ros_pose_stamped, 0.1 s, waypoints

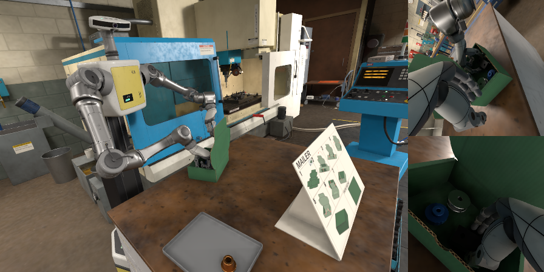R 538 -62 872, -7 0 -100, 99 14 -7, 45, tips 14 21 134, 26 81 135, 7 82 136, -11 43 71. L 541 169 990, 37 -1 -93, 5 100 1, 30, tips 15 -27 134, 25 -74 135, 6 -74 135, -11 -75 132. Base. Camera 867 -887 1404, -33 87 -36, 94 32 -9
right_pose: {position: {x: 0.5382, y: -0.0615, z: 0.8719}, orientation: {x: -0.654, y: -0.756, z: 0.021, w: 0.027}}
right_gripper: {position: 0.0445}
right_thumb: {thumb_x: 0.0137, thumb_y: 0.0208, thumb_z: 0.1342}
right_index: {index_x: 0.0255, index_y: 0.0807, index_z: 0.1353}
right_middle: {middle_x: 0.0069, middle_y: 0.0822, middle_z: 0.1362}
right_ring: {ring_x: -0.0110, ring_y: 0.0432, ring_z: 0.0713}
left_pose: {position: {x: 0.5410, y: 0.1690, z: 0.9903}, orientation: {x: 0.024, y: 0.982, z: -0.001, w: 0.190}}
left_gripper: {position: 0.0302}
left_thumb: {thumb_x: 0.0148, thumb_y: -0.0273, thumb_z: 0.1339}
left_index: {index_x: 0.0249, index_y: -0.0736, index_z: 0.1353}
left_middle: {middle_x: 0.0063, middle_y: -0.0737, middle_z: 0.1355}
left_ring: {ring_x: -0.0112, ring_y: -0.0745, ring_z: 0.1317}
base: {forward: 0.0000, left: 0.0000, turn_left: 0.000}

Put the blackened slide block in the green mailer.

right_pose: {position: {x: 0.5388, y: -0.0619, z: 0.9184}, orientation: {x: -0.654, y: -0.755, z: 0.023, w: 0.030}}
right_gripper: {position: 0.0420}
right_thumb: {thumb_x: 0.0135, thumb_y: 0.0229, thumb_z: 0.1340}
right_index: {index_x: 0.0256, index_y: 0.0800, index_z: 0.1354}
right_middle: {middle_x: 0.0068, middle_y: 0.0801, middle_z: 0.1355}
right_ring: {ring_x: -0.0110, ring_y: 0.0443, ring_z: 0.0699}
left_pose: {position: {x: 0.5410, y: 0.1685, z: 0.9906}, orientation: {x: 0.026, y: 0.981, z: -0.003, w: 0.191}}
left_gripper: {position: 0.0315}
left_thumb: {thumb_x: 0.0146, thumb_y: -0.0274, thumb_z: 0.1339}
left_index: {index_x: 0.0247, index_y: -0.0741, index_z: 0.1353}
left_middle: {middle_x: 0.0063, middle_y: -0.0728, middle_z: 0.1354}
base: {forward: -0.0002, left: -0.0007, turn_left: 0.001}
